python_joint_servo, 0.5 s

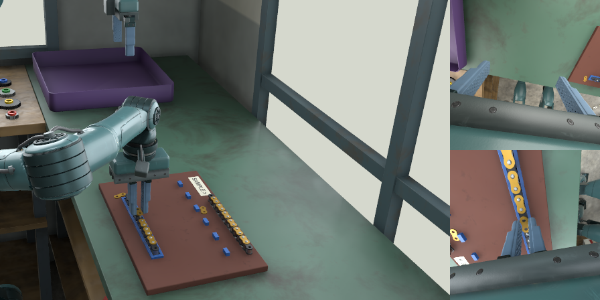R joints 120 49 -114 109 -72 83 -36, 429 -221 51, -1 0 -100, -100 0 1, 13. L joints 140 23 -127 64 -45 100 -150, 507 202 267, 0 0 -100, 0 -100 0, 110. Torso joints 265. Base. Camera 127 -1281 727, 38 82 -44, 92 -39 7
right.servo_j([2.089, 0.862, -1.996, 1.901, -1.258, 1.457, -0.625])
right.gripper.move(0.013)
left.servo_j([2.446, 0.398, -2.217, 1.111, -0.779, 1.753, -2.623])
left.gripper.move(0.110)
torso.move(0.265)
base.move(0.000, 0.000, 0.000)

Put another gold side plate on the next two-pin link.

right.servo_j([2.078, 0.860, -2.001, 1.902, -1.268, 1.446, -0.613])
right.gripper.move(0.000)
